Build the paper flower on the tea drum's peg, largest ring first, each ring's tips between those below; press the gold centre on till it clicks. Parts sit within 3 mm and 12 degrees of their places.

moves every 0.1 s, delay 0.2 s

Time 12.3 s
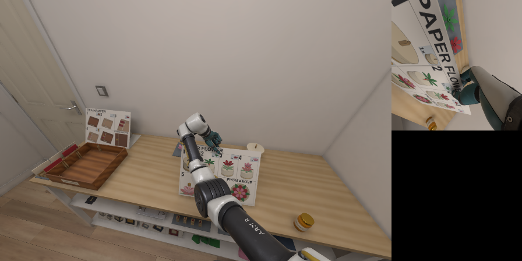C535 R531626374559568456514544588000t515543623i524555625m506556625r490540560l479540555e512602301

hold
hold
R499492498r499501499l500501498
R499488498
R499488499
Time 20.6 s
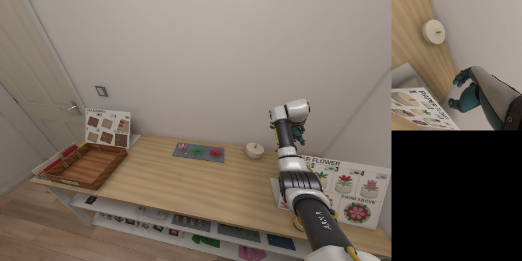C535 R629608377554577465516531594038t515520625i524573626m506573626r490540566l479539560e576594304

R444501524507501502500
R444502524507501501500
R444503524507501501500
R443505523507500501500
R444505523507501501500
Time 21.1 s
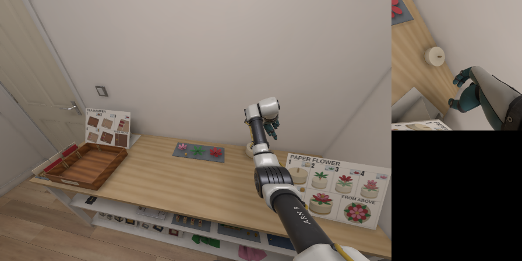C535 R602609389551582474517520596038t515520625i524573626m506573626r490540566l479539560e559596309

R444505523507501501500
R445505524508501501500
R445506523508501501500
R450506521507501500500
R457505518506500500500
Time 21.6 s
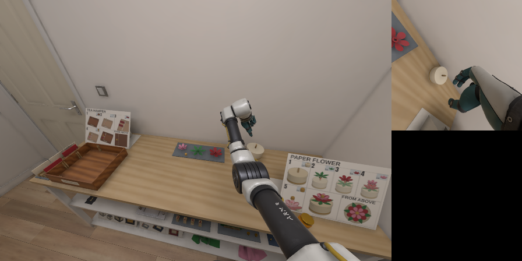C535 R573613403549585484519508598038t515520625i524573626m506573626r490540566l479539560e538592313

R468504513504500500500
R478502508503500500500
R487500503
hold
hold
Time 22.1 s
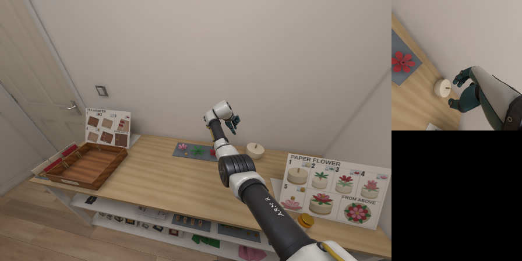C535 R557616411549586489520501598038t515520625i524573626m506573626r490540566l479539560e530586314

hold
hold
Rt500497501i499505501m500496498
Rt500487501i497516501m499483487
Rt500476500i496525500m499475471
Rt500473498i494525498m500477457
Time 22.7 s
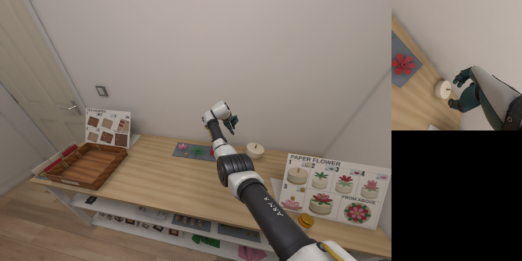C535 R556616411549586490520500598042t515516626i523580627m506566621r490540566l479539560e530586314

Rt501480497i494516497
Rm501499483
Rt500497499m501500492
hold
Rm500499498
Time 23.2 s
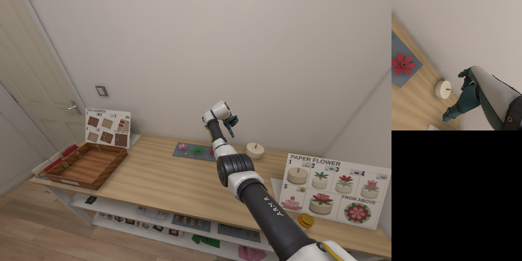C535 R556616411549586490520500598072t515488623i516605624m506545577r490540566l479539560e530586314

B504502506
B513507517
B523512530
B531516539
B535518544
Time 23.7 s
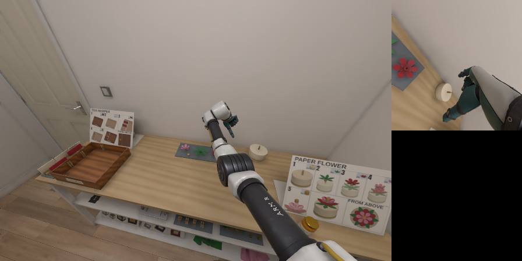C535 R556615412549587490520500598072t515488623i515605624m506544575r490540566l479539560e528586316

B534518544
B529515538
B520510527
B510505514
hold
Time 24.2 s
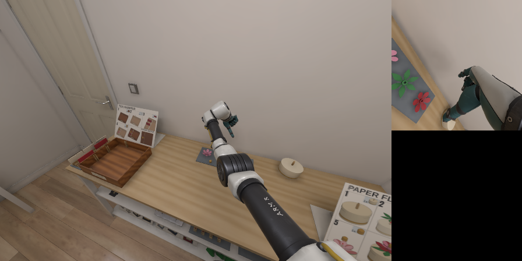C536 R557616410550586489520501598072t515488623i515605624m506544575r490540566l479539560e532587311

hold
hold
hold
R496500502500500500500
hold
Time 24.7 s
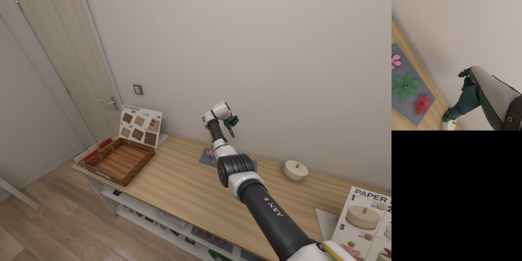C535 R557616411549587490520500598072t515488623i515605624m506544575r490540566l479539560e530587315

hold
hold
hold
hold
hold
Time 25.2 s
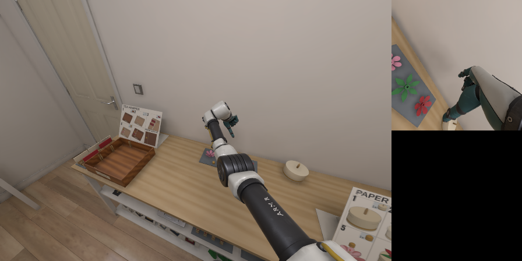C535 R557616411549587490520500598072t515488623i515605624m506544575r490540566l479539560e530587314

hold
hold
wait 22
R499502498e501503501
R499508498e501509501
R499515498e501517501
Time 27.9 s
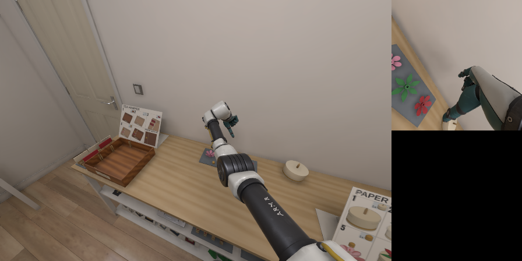C535 R557616411549587490520500598072t515488623i515605624m506544575r490540566l479539560e530587314

R499520499e501522502
R499524499e501526502
R499527499e501528501
R499525498e501528501
R499521498e501526502
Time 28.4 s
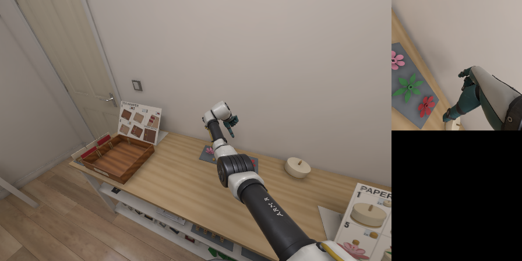C536 R557617410549587490520500598072t515488623i515605624m506544575r490540566l479539560e530589313

R499518498e500525502
R499518498e500524503
R500519499e500524503
R500519499e500524503
R500518499e500525503
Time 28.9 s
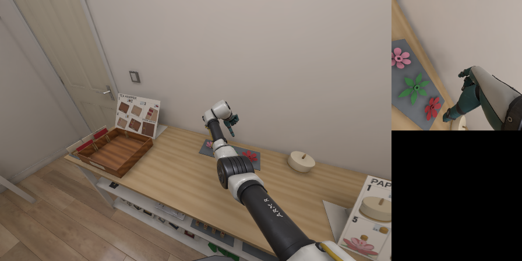C537 R557618408549587490520500598072t515488623i515605624m506544575r490540566l479539560e531590311

R499518498e500526503
R499519498499500500500e500526503
R499520498e500527503
R499521499e500528503
R500522499e500530503
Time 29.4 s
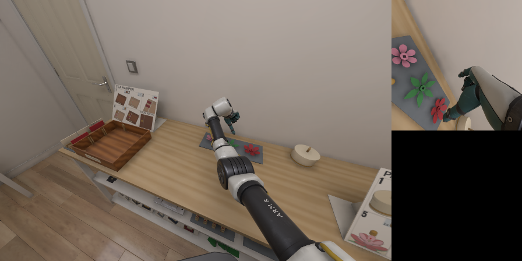C539 R558617404549587489520501598072t515488623i515605624m506544575r490540566l479539560e531593308

R500521499e500530503
R499521498e500531503
R499521498e500531503
R499521498e500531503
R499520499e500530504
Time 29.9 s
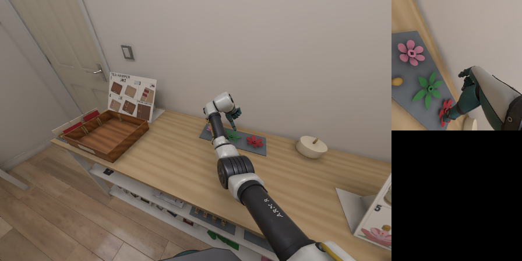C541 R559615399549587489520501598072t515488623i515605624m506544575r490540566l479539560e532594304

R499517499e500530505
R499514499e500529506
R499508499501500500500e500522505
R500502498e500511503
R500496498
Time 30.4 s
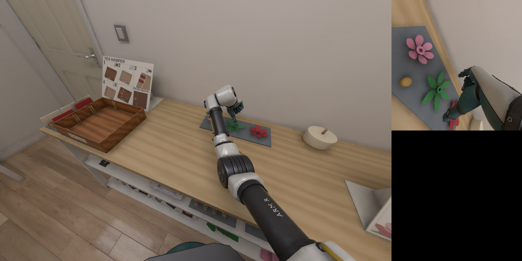C544 R560611392549587489520501598072t515488623i515605624m506544575r490540566l479539560e533596299

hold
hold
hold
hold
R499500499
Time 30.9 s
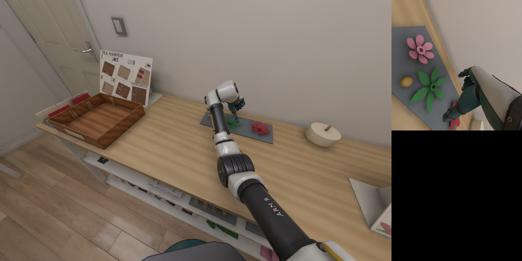C544 R561609391549587490520500598072t515488623i515605624m506544575r490540566l479539560e533595299

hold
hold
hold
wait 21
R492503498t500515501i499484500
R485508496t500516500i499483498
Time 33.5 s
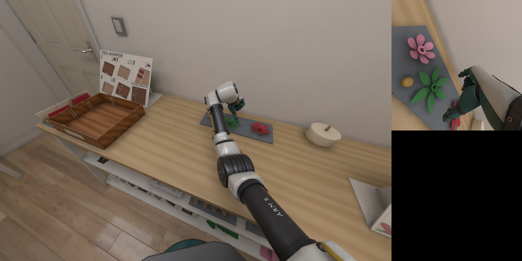C544 R561609391549587490520500598072t515488623i515605624m506544575r490540566l479539560e533595299

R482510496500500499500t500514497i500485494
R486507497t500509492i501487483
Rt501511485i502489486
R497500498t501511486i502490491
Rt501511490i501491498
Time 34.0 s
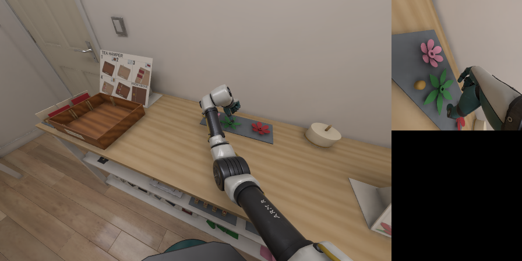C544 R555613391549586490520500598038t515508619i515579612m506544575r490540566l479539560e530597297

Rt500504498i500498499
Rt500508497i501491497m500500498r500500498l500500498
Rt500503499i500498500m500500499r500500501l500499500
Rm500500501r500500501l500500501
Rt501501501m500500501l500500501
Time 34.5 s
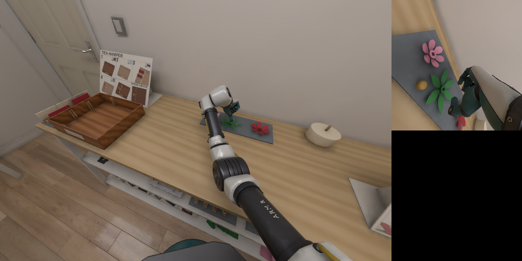C544 R555613390549586490520500598017t516523606i517567606m506544573r490540565l479539559e530597297

Rt501506499i501494498m500500499r500501499l500501499
Rt500501500i500501500m500500499r499500500l501500500
Ri500502501m500500501
Rt500498501m500500501r500500501
hold
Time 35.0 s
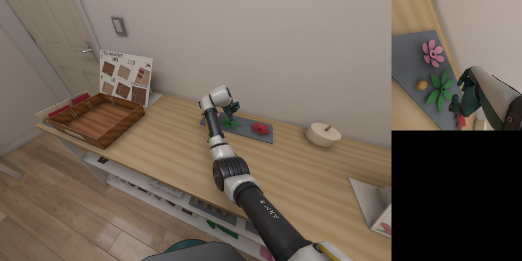C544 R555613390549586490520500598016t517525606i517568607m506544574r490540566l479539560e530597297

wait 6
R500499499
hold
hold
hold
R501508499
R502519499501501501500
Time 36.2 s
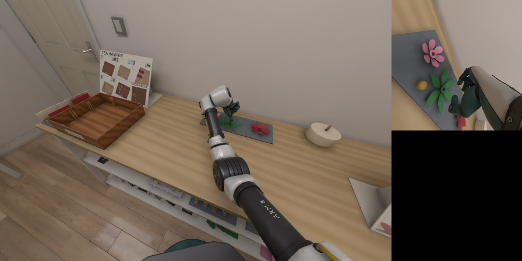C544 R555614390549586490520500598017t517525607i517569608m506544574r490540566l479539560e530597297

R502526499
R501523499
R500517499
R500512498
R499505499
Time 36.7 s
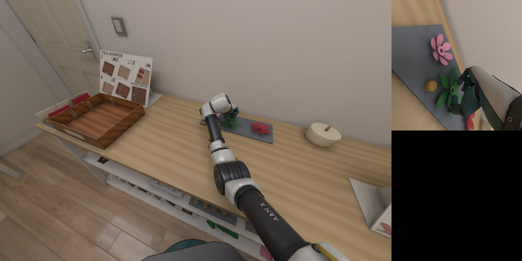C544 R556623391548587490521500598017t517525607i517569608m506544574r490540566l479539560e531600295

hold
hold
hold
Rt500505500i500495500
hold
Ri501495500
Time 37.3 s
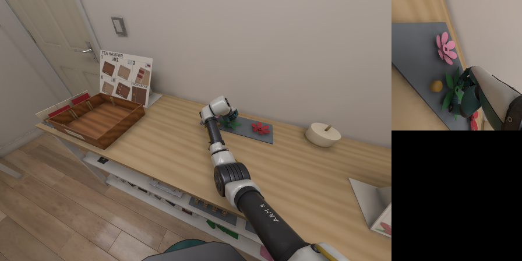C544 R556626391548587490521499598016t517525606i517568608m506544574r490540566l479539560e531601295

Rt501498500i501495500
Ri501495500
Rt501499500i500499500
Rt500502499i500500499m500500498r500500498l500500498
Rm500500497r500500497l500500497
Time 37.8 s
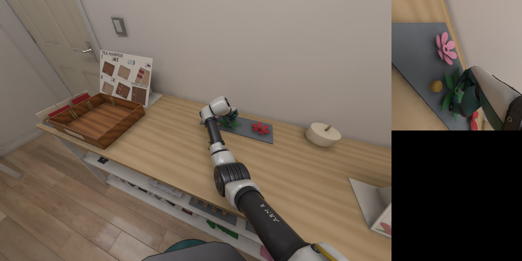C544 R556626391548587490521499598012t517526606i518562608m506543574r490540566l479539560e531601295

Rt500503499i500498499m500500497r500500497
R500499499i500498500m500500497r500500497l500500498
hold
Rt500501500m500500498r500501498l500501498
hold
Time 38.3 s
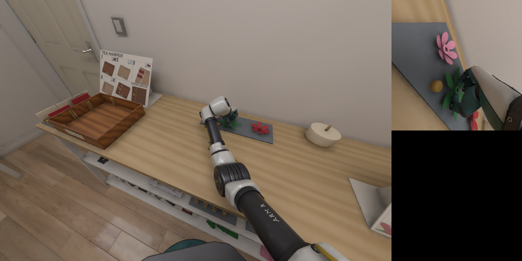C544 R556626391548587490521499598010t517529606i518563608m506544569r490540562l478539556e531601295

R500497499
R500488499
R501477498
R501465498
R502461497
R505459497
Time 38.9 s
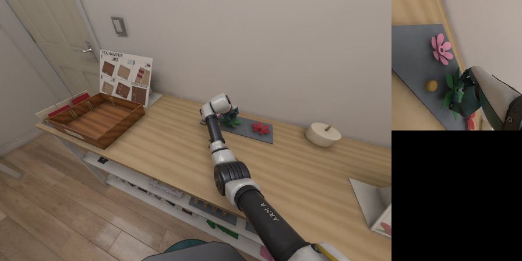C544 R556619390548587490521500598010t517529606i518563608m506544569r490541561l478540555e531600296

R510458495
R519460492500501500500
R528464488
R539478483499502500500
R548491480499503499500
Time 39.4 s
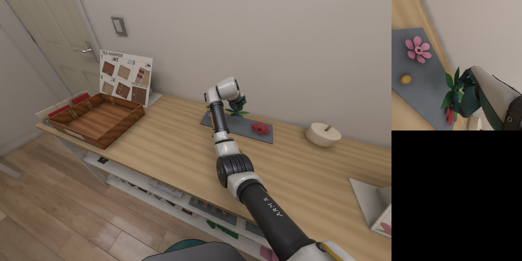C544 R562603388548587490521499598010t517529606i518563608m506544569r490541561l478540555e533595299

R554505478500503500500
R557510479500504500500
R559509481500504500500
R560504483500506500500
R561498486500507500500
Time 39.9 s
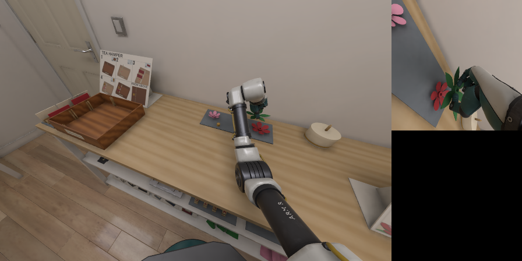C544 R588602378548587487527500596010t517529606i518563608m506544569r490541561l478540555e553601295

R562494489500507500500
R562489492500507499500
R561486492501507499500
R561486490501506500500
R561486489501504500500
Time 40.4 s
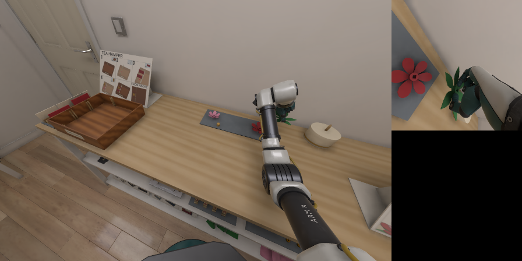C544 R615601374546587482536500593010t517529606i518563608m506544569r490541561l478540555e569599293

R561488487
R561489485
R560490483
R559491483
R553493484500499500500t499501499i501497498
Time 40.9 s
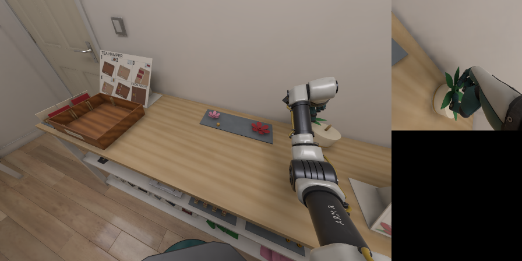C544 R645596368545587480541500591010t517529606i518563608m506544569r490541561l478540555e585589290

R546495486
R531502490501499499500
R517508494501499499500
R505508497
R501502498
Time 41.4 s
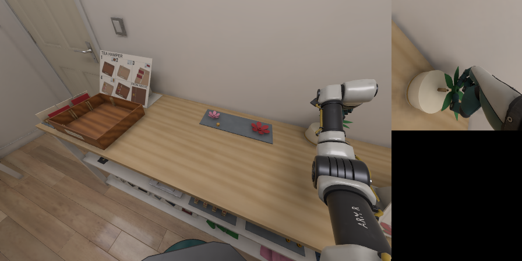C544 R667596362545587481540500592009t517529606i518563607m506544569r490541561l478540555e596581287

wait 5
R498498498
hold
hold
hold
hold
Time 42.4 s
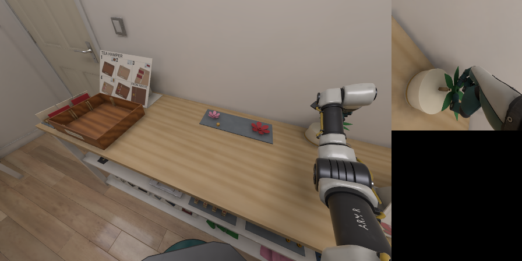C544 R667598362546587481539499592009t517529606i518563607m506544569r490541561l478540555e596581286

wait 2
R497500497501501500500
R496502497501502501500
R496506497501502501500
R497507498
R498510498
R499510498501500501500
R499508498502500505500
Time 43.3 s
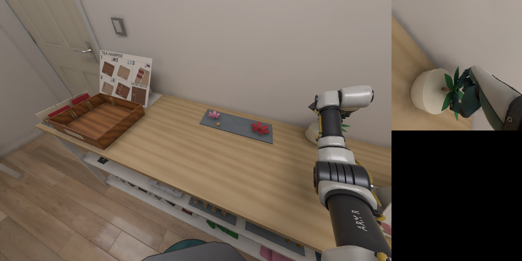C544 R666601362544588481541499591009t517529606i518563607m506544569r490541561l478540555e596584284

R500505498505500510500
R500503498507500515500
R500503498508500518500
R500503498509500519500
R499504498509500519500
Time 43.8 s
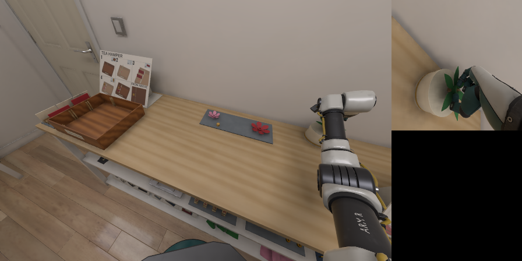C544 R666605362531594487541499591009t516529606i518563607m506544569r490541561l478540555e599582283

R499504497508500518500
R499505498507500516500t502500500i500497500
R499506498505500510500
R498509498503500505500
R498506497
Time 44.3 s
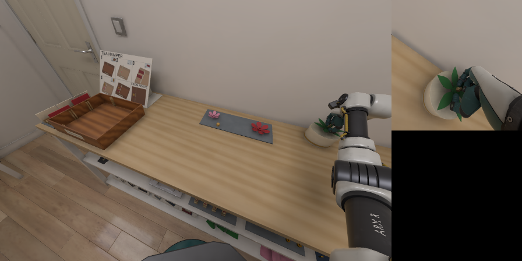C544 R665608363503600499542499591010t517529606i518563608m506544569r490541561l478540555e603576282

hold
hold
hold
R498499498i500499500
R498498498i500499500
R498497498t500498500i500502500
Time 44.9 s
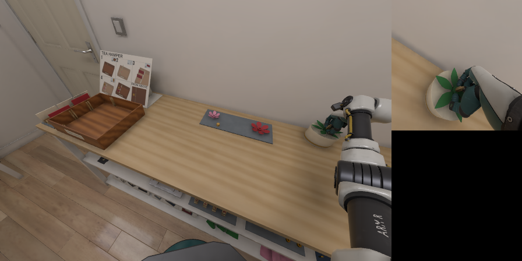C544 R666610363500600502542498591009t518529606i518563608m506544569r490541561l478540555e603577281

Rt499495500i499504500
Ri499504500
Ri500503500
Rt500498500
hold
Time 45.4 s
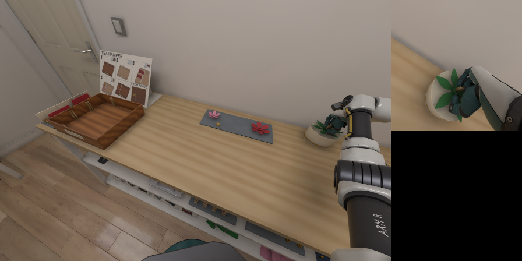C544 R665610363500600501542499591016t517524606i517567608m506544569r490541561l478540555e603576281

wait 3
R498497496
hold
Rt500502500i499502500m500500501r500500501l500500501
R498498498m500500503r500500502l500500502
Rm500500504r500499503
Rm500500504r500499503l500500502
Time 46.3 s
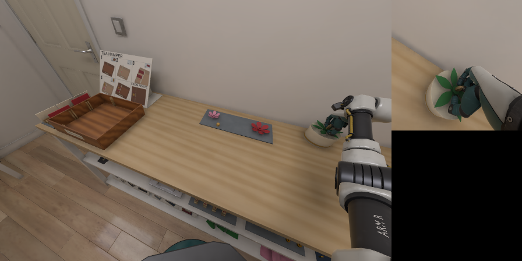C544 R665610362500600501542499591017t517524606i517569608m506544569r490541561l478540556e604577280

R498490498r500500502
R498475497r500500502l500500501
R493461498500500499500t500500501l501500501
R485455500499501498500
R471463504497503495500
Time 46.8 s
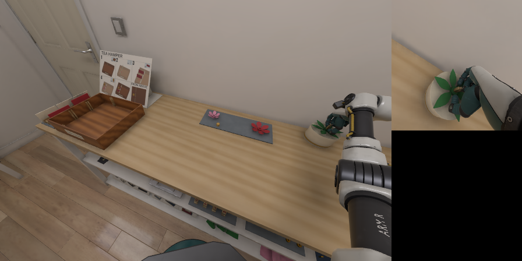C544 R665607363500600501542499591017t517525606i517569608m506543574r490540565l478540558e603575281

R456480507496505492500l500499501
R444499509495507490500
R440511510494507490500
R439517511493507490500
R439519511493507490500
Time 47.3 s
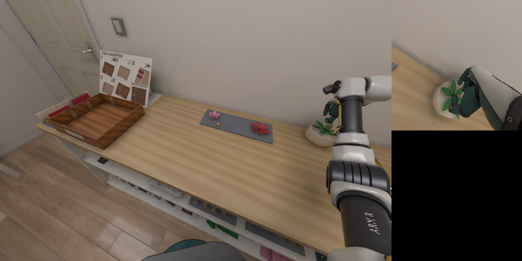C544 R651594365510599496547498588017t517525607i517569608m506543574r490540566l479539559e600581283

R438520512493507490500
R438520512493507490500
R440518511492507490500
R440519511492507490500
R443517511492507491500
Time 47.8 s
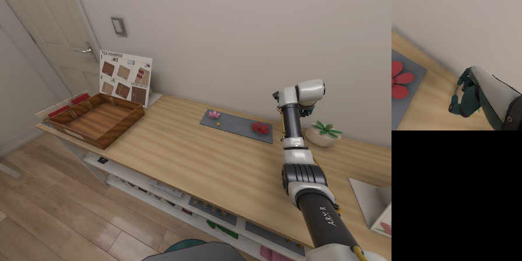C544 R620604371526595483558499582017t517525607i517569608m506543574r490540566l479539559e573596293

R450515509493506492500
R460511507495505493500
R471509505496503495500
R481505503498502497500
hold
